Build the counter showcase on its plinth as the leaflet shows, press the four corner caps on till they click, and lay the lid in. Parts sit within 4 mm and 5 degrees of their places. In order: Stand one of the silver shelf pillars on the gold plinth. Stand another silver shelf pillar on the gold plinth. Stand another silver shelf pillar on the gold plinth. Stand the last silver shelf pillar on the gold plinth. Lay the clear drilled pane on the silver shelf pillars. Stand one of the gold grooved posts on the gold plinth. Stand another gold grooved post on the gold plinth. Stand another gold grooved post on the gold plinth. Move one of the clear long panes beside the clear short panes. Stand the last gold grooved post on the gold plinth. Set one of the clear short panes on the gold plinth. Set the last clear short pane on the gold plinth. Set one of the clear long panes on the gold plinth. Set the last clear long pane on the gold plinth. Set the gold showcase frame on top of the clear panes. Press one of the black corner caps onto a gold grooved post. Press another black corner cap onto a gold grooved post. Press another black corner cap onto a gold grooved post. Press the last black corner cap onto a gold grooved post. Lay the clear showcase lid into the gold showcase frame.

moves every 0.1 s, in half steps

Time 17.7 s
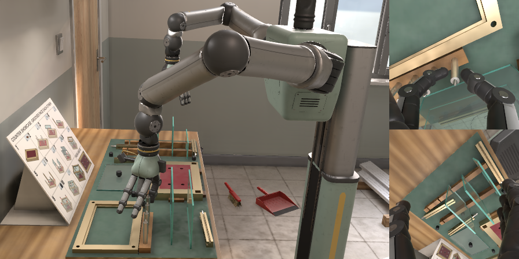C519 R483609674499600500585501448126t500425645i523574647m500574647r477574647e542523716 L478644514501600500545500589016t500518645i523398629m500485647r477398629e524531471

Lt500495500m500505500
Lt500495500m500505500
Lt500495500m500505500
Lt500497499m500505498
Lt500491496i500503503m500515493r500503503
Lt500485492i500506505m500524487r500506505
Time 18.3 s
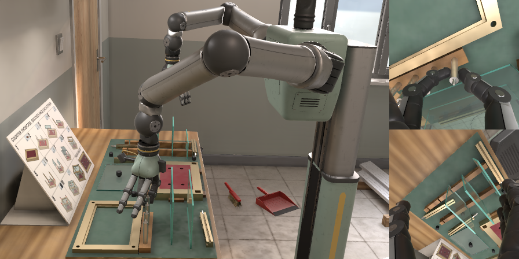C519 R483609674499600500585501448126t500425645i523574647m500574647r477574647e542523716 L478644514501600500545500589008t500514645i523398630m500489647r477398630e524531471

Lt500484492i500506505m500525487r500506505
Lt500483492i500506505m500525487r500506505
Lt500484493i500506505r500506505
Li500506505r500506505
Li500506504r500506504
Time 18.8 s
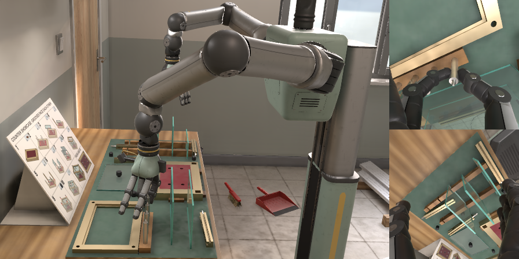C519 R483609674499600500585501448126t500425645i523574647m500574647r477574647e542523716 L478644514501600500545500589006t500513644i523407637m500489646r477407637e524531471

hold
L502494499i500503502r500503502
L502472499i500504503r500504503
L504448501
L505430512499500498500i500502501r500502501
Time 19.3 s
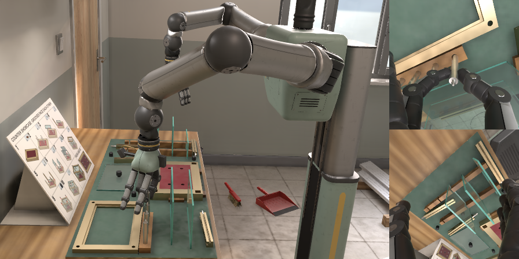C519 R483609674499600500585501448126t500425645i523574647m500574647r477574647e542523716 L478639514501600500545500589006t500513644i523413641m500489646r477413641e525528470

L511428528497500495500i500499499r500499499
L514452560496500491500e473470549
L518486589495500488500e454484574
L518498603493500488500
L520500604493500488500
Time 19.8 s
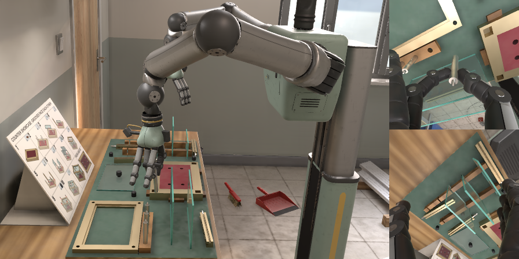C519 R483609674499600500585501448126t500425645i523574647m500574647r477574647e542523716 L482629532509599496545500589006t500513644i523416643m500489646r477416643e518522484

L522498602495500488500
L523498598497500489500
L521500592496500491500
L518502576496500493500
L514512560496502493500
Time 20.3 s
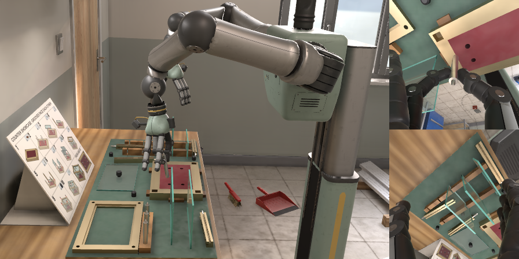C519 R484609674499600500585501448126t500425645i523574647m500574647r477574647e542523716 L487629558519598491545500590006t500513644i523416643m500489646r477416643e508524507

L508524536498500493500
L506526516499500496500
L503522503
hold
L503502497
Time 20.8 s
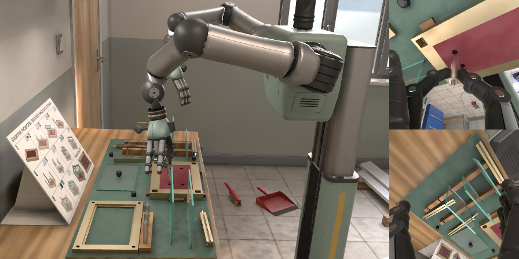C519 R483609674499600500585501448126t500425645i523574647m500574647r477574647e542523716 L488635563522597489545500589006t500513644i523416643m500489646r477416643e506529515

hold
hold
hold
L502502499498500501500
L502506499
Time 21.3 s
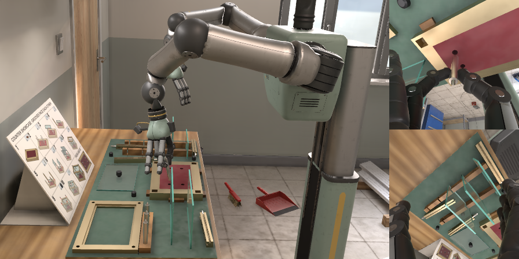C519 R483609674499600500585501448126t500425645i523574647m500574647r477574647e542523716 L488635563522597489545500589006t500513644i523416643m500489646r477416643e506529515

L502506501497500503500
L502506501497502503500
L504506501495502503500
L502506501
L502506499
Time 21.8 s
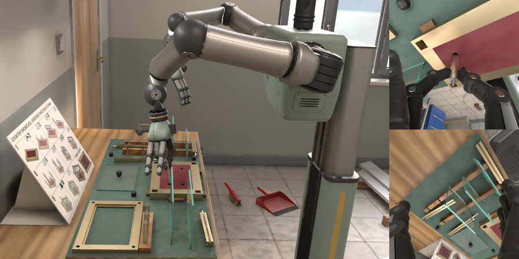C519 R483609674499600500585501448126t500425645i523574647m500574647r477574647e542523716 L488637564520597485546504589006t500513644i523416643m500489646r477416643e505530518

L502506499
R503498497 L498504499
L498502499499500502500
L505500497504500509500
L510498495508500517500
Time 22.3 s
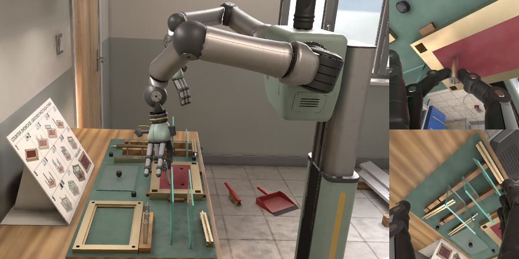C519 R483609674499600500585501448126t500425645i523574647m500574647r477574647e542523716 L488639564517597486545505589006t500513644i523416643m500489646r477416643e505531517

L513496491509500519500
L515496492511500520500
L514498494511500518500
L512502493510500517500
L510504495
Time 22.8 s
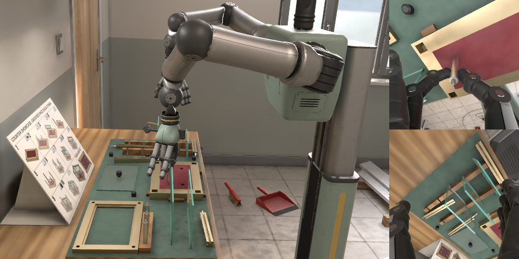C519 R484609674499600500585501448126t500425645i523574647m500574647r477574647e542523716 L490639563500600495545505589006t500513644i523416643m500489646r477416643e507529505

L507506496
L505508497
L505508497
L505508497
L503508497
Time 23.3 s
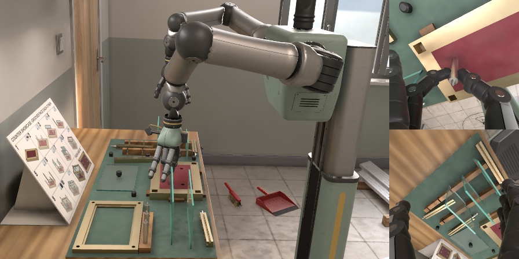C519 R483609674499600500585501448126t500425645i523574647m500574647r477574647e542523716 L491641562499600495545505589006t500513644i523416643m500489646r477416643e507530504

L502508499
L502506499
L502506499
L502506499
L502504499
